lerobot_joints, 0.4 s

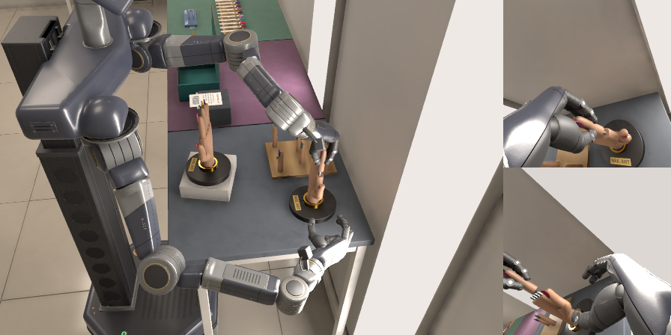R joints 56 43 -57 53 125 -68 -9, 578 -234 119, -3 100 -6, 100 3 0, 55, tips 15 12 124, 24 82 126, 6 82 125, -10 41 66, -21 39 60. L joints -20 97 -93 49 57 -99 92, 574 -105 219, 3 7 -100, -87 -48 -6, 6, tips 15 -36 124, 25 -55 125, 6 -58 125, -10 -43 56, -22 -42 51. Torso joints 551. Base. Camera 370 -1003 1046, 2 73 -69, 100 -2 0
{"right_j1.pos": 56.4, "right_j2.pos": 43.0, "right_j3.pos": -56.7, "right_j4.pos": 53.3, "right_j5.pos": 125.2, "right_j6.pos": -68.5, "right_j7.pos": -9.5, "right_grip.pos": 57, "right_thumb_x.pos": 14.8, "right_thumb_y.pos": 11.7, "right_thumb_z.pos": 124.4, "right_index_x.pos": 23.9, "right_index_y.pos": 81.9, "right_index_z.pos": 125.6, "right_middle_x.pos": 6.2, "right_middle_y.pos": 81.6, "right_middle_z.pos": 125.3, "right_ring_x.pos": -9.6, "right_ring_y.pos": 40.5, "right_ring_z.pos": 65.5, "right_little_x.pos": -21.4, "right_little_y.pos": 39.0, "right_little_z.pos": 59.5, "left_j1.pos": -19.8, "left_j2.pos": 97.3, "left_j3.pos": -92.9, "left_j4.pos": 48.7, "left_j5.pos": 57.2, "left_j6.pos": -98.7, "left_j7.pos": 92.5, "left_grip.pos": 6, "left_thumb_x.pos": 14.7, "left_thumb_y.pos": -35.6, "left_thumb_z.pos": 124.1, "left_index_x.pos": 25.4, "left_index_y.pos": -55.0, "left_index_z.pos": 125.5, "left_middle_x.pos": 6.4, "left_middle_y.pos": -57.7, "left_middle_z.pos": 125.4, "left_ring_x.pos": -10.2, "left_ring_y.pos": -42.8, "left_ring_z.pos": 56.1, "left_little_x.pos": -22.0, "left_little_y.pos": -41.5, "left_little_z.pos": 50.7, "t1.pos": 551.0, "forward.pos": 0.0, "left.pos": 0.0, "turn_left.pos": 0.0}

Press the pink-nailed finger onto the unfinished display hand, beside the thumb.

{"right_j1.pos": 56.4, "right_j2.pos": 43.0, "right_j3.pos": -56.7, "right_j4.pos": 53.3, "right_j5.pos": 125.2, "right_j6.pos": -68.4, "right_j7.pos": -9.5, "right_grip.pos": 57, "right_thumb_x.pos": 14.9, "right_thumb_y.pos": 11.8, "right_thumb_z.pos": 124.4, "right_index_x.pos": 24.7, "right_index_y.pos": 82.2, "right_index_z.pos": 125.7, "right_middle_x.pos": 6.2, "right_middle_y.pos": 81.7, "right_middle_z.pos": 125.3, "right_ring_x.pos": -9.6, "right_ring_y.pos": 40.6, "right_ring_z.pos": 64.8, "right_little_x.pos": -21.0, "right_little_y.pos": 39.5, "right_little_z.pos": 58.8, "left_j1.pos": -21.7, "left_j2.pos": 96.1, "left_j3.pos": -94.2, "left_j4.pos": 47.1, "left_j5.pos": 55.8, "left_j6.pos": -99.6, "left_j7.pos": 93.2, "left_grip.pos": 0, "left_thumb_x.pos": 19.1, "left_thumb_y.pos": -56.6, "left_thumb_z.pos": 116.1, "left_index_x.pos": 21.8, "left_index_y.pos": -44.1, "left_index_z.pos": 121.5, "left_middle_x.pos": 5.6, "left_middle_y.pos": -45.5, "left_middle_z.pos": 118.6, "left_ring_x.pos": -10.6, "left_ring_y.pos": -42.3, "left_ring_z.pos": 55.9, "left_little_x.pos": -21.6, "left_little_y.pos": -41.5, "left_little_z.pos": 50.6, "t1.pos": 551.0, "forward.pos": 0.1, "left.pos": 0.0, "turn_left.pos": 0.0}
